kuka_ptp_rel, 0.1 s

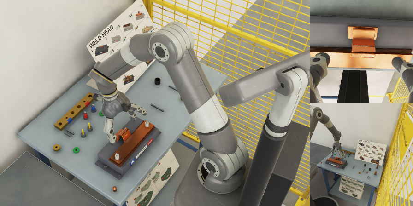R joints 20 32 9 110 -25 61 77, 498 -113 124, -23 1 -97, -15 -99 3, 108, tips 0 -67 181, 30 107 170, 0 64 183, -30 108 170. Torso joints 831. Camera -68 748 1446, 29 -59 -75, -90 -44 0

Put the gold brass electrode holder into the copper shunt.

GRIP(152.3)
SET_thumb({thumb_x 0.0, thumb_y -1.3, thumb_z -0.2})
